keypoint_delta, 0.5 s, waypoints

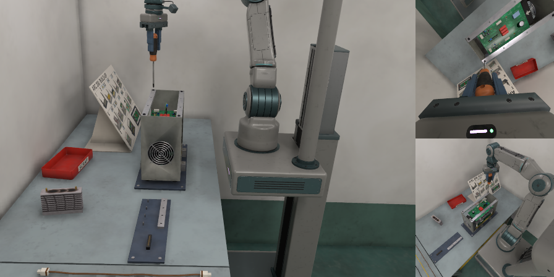R -187 226 1427, 0 100 0, -47 0 -89, 33. Base. Camera 639, 2 38 93, 100 -6 0

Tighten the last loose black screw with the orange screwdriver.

R499509501496501491505501509 B500500500
